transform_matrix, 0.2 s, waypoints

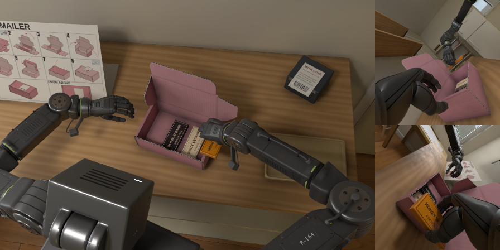R 475 -15 121, 31 0 -95, -3 100 -1, 47, tips 13 10 104, 17 70 106, 4 70 105, -10 66 102, -23 65 92. L 437 275 112, 29 -57 -77, -36 68 -64, 30, tips 13 -18 105, 18 -60 106, 3 -61 105, -11 -61 102, -23 -63 92. Base. Camera 38 -197 1140, 39 24 -89, 42 -91 -6
right matrix: -0.951 -0.035 0.308 0.475 -0.035 0.999 0.004 -0.015 -0.308 -0.007 -0.951 0.121; gripper: 0.047; thumb: 0.013 0.010 0.104; index: 0.017 0.070 0.106; middle: 0.004 0.070 0.105; ring: -0.010 0.066 0.102; little: -0.023 0.065 0.092
left matrix: -0.887 -0.358 0.293 0.437 -0.462 0.683 -0.565 0.275 0.002 -0.636 -0.771 0.112; gripper: 0.030; thumb: 0.013 -0.018 0.105; index: 0.018 -0.060 0.106; middle: 0.003 -0.061 0.105; ring: -0.011 -0.061 0.102; little: -0.023 -0.063 0.092
base: 0.000 0.000 0.000

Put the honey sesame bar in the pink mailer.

right matrix: -0.950 -0.035 0.310 0.476 -0.033 0.999 0.011 0.063 -0.310 0.000 -0.951 0.113; gripper: 0.032; thumb: 0.013 0.031 0.101; index: 0.017 0.058 0.104; middle: 0.003 0.061 0.104; ring: -0.011 0.063 0.102
left matrix: -0.887 -0.357 0.294 0.437 -0.462 0.683 -0.566 0.275 0.001 -0.637 -0.771 0.112; index: 0.018 -0.061 0.106
